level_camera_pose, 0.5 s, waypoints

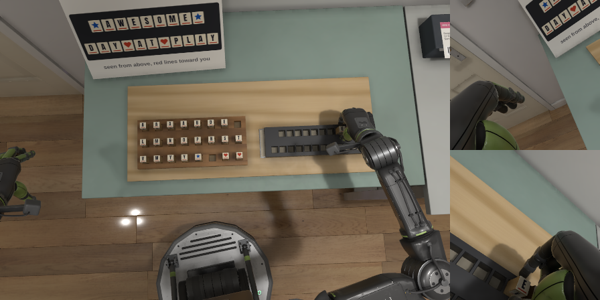R 337 1000 217, 0 100 -1, -4 1 100, 14, tips 16 26 125, 15 65 126, 7 44 63, -10 43 57, -22 41 52. L -459 816 60, 0 100 0, 20 0 -98, 96, tips 15 12 123, 21 -106 124, 4 -106 125, -13 -107 122, -28 -104 102. Base. Camera 1060, -1 99 15, 100 1 0
R584750304500600499496501600014t500500500i500500500m500500500r500500500l500500500 L385704265500600500520500402096t500500500i500500500m500500500r500500500l500500500 B500500500

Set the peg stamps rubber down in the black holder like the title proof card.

R570742303501600499496501600020t499498500i500506499m500499511r500499507l500498506
